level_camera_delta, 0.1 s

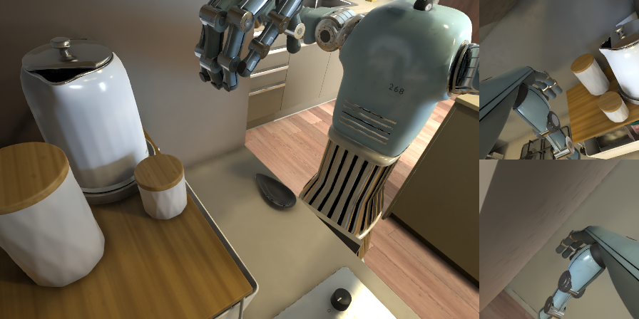R -92 246 764, 0 100 0, -72 0 -69, 108, tips 16 23 126, 25 155 127, 7 155 127, -11 156 122, -28 156 103. L 27 129 322, 0 100 0, 72 0 69, 108, tips 16 -23 126, 25 -155 127, 6 -155 127, -11 -156 122, -28 -156 103. Camera 602, 3 67 74, 100 -5 0

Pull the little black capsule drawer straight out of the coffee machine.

R499500500 L499500500i499500500m500502500
